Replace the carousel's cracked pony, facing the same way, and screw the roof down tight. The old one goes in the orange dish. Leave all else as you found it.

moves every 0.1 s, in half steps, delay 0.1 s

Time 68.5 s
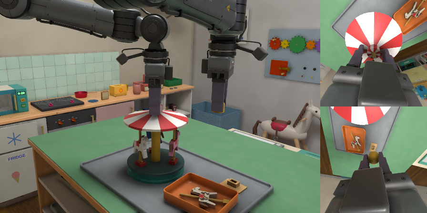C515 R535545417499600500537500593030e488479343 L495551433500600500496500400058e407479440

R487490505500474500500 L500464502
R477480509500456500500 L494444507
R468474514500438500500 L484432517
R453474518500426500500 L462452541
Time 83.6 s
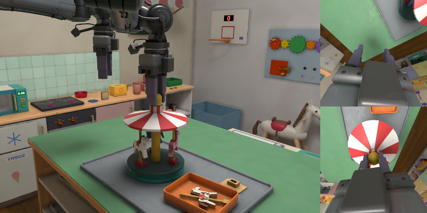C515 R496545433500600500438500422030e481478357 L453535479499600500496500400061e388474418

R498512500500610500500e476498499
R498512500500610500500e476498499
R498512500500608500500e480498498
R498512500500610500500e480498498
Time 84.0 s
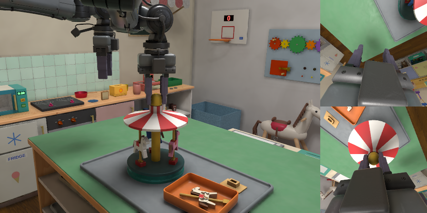C515 R496546433500600500400500493030e480478357 L453535479499600500496500400061e388474418

R498512500500602500513e482500498
R498506500500564498500e495500497
R498500500
R498500498500504500500
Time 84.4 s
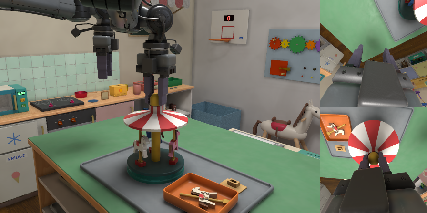C515 R496546433500600500413500550036e480478357 L453535479499600500496500400061e388474418

hold
hold
hold
hold
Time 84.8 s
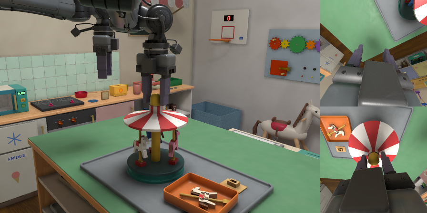C515 R496546433500600500414500550043e480478356 L453535479499600500496500400061e388474418

R500500500
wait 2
R502500500500456500500
R502500500500412500500
R502500500500396500500
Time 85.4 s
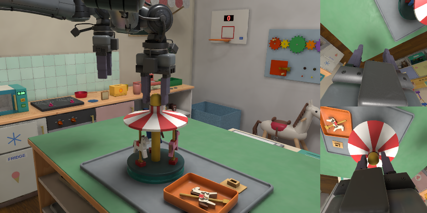C515 R496546433500600500404500529043e482478355 L453535479499600500496500400061e388474418

R500500502500396500500
R500500500502396500500
R500500500502398500500
R498500500500398500500
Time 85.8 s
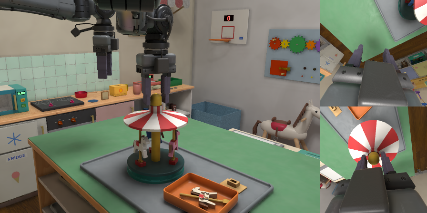C515 R496545433500600500413500450043e487479349 L453535479499600500496500400061e388474418

R500500500500398500500
R500500500500396502500
R498500500500396502500
R500500500500398500500
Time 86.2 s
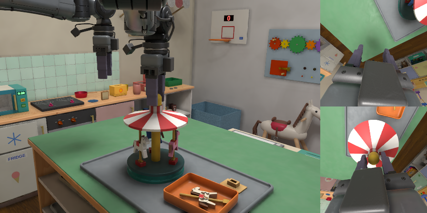C515 R496545433500600500476500403043e489479346 L453535479499600500496500400061e388474418

R500500500502398500500
R502500500502396500500
R500500500500396500500
R500500500500398500500
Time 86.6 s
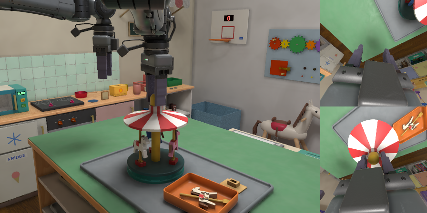C515 R496545433500600500553500415043e490479343 L453535479499600500496500400061e388474418

R500500500500402500473
R500502500500426500500
R500502500500456500500
R500500500500480500500
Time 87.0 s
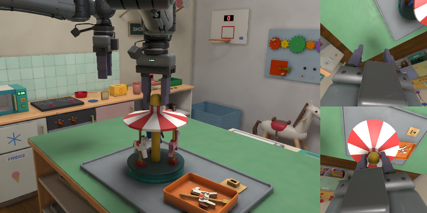C515 R496546433500600500593500464043e491479343 L453535479499600500496500400061e388474418

R500500500500494500500
hold
hold
hold
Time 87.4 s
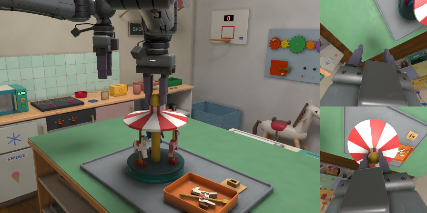C515 R496546433500600500595500469031e491479343 L453535479499600500496500400061e388474418

hold
hold
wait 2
R500506502500516500500
R500510502500534500500
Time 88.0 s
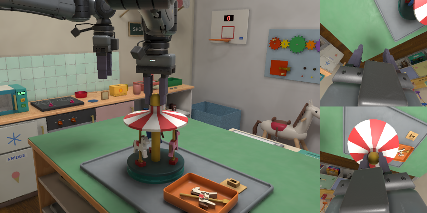C515 R496546433500600500595500469031e491479343 L453535479499600500496500400061e388474418

R500512502500560500500
R500514500500584500500
R500514500500594502500
R500514500500596502500
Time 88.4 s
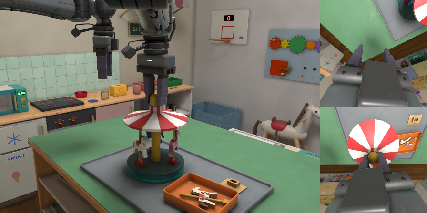C515 R496546433500600500573500431031e491479343 L453535479499600500496500400061e388474418

R500514500500596500500
R500514500500596500500
R500516500500598500500
R500516500500594500500e489500506
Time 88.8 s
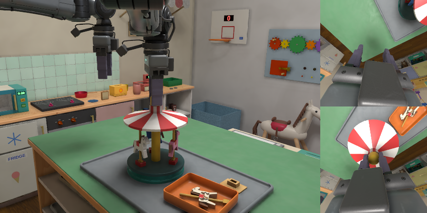C515 R496546433500600500508500400031e490479344 L453535479499600500496500400061e388474418

R500516498500572500500
R500518498500550500500
R500518498500540500500
R500518498500540500500
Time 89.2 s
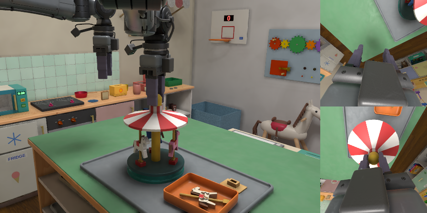C515 R496546433500600500454500411031e489479346 L453535479499600500496500400061e388474418

R500518498500540500500
R500518498500538500500
R500518498500540500500
R500518498500538500500
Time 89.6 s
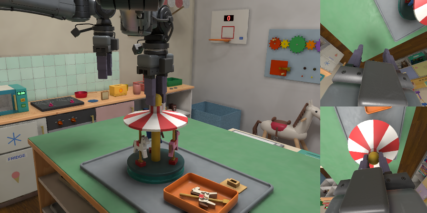C515 R496546433500600500431500428031e488479347 L453535479499600500496500400061e388474418

R500518498500526500500
hold
hold
R501516496500522500500
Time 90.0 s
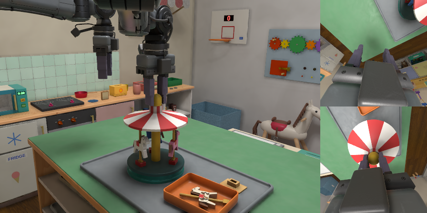C515 R496546434500600500420500440031e487479348 L453535479499600500496500400061e388474418

R501516496500534500500
R501516496500526500500
hold
hold
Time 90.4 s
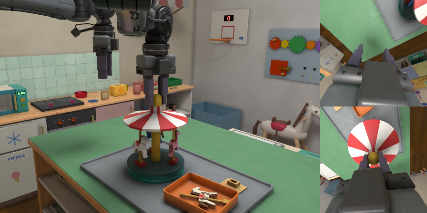C515 R496546434500600501413500451031e486479349 L453535479499600500496500400061e388474418

R500508498
R500502500498502500526
R500500500
hold
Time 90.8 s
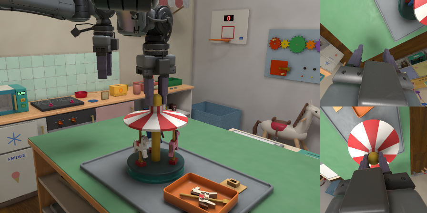C515 R496546434500600500412500452030e486479349 L453535479499600500496500400061e388474418

hold
R500500500500502500500
hold
hold
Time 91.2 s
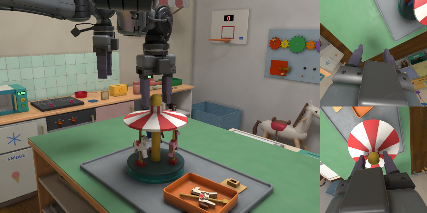C515 R496546434500600500412500452056e486479349 L453535479499600500496500400061e388474418

hold
R500498500
R500488500
R500474500
R505452497
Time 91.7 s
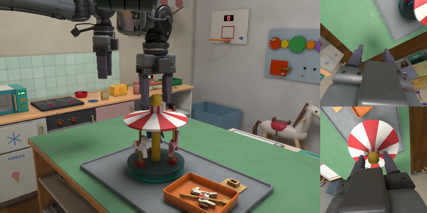C515 R496545434500600500412500453056e487479349 L453535479499600500496500400061e388474418

R510440490
R530452468
R549472445
R554486438
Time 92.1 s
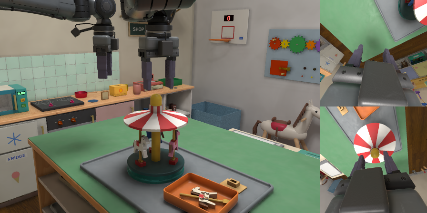C515 R499534430500600500412500453056e499478345 L453535479499600500496500400061e388474418

R549492445
R535496461
R524498475
R513498487
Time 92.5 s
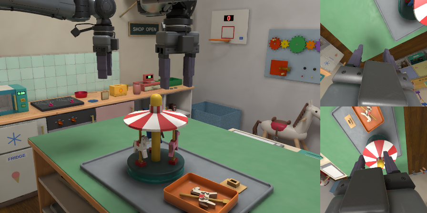C515 R509531419500600500412500453056e500477334 L453535479499600500496500400061e388474418

hold
hold
hold
hold
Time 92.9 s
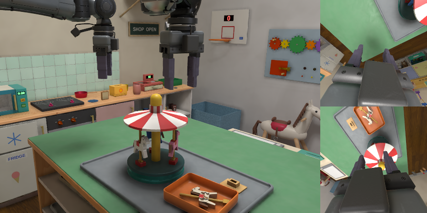C515 R511531417500600500412500453056e500477333 L453535479499600500496500400061e388474418

hold
hold
hold
hold
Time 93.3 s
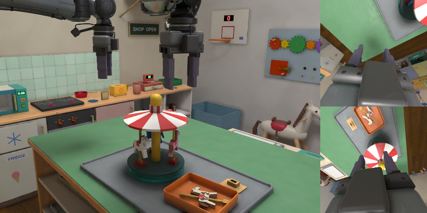C515 R511531417500600500412500453056e500477333 L453535479499600500496500400061e388474418

hold
hold
hold
hold
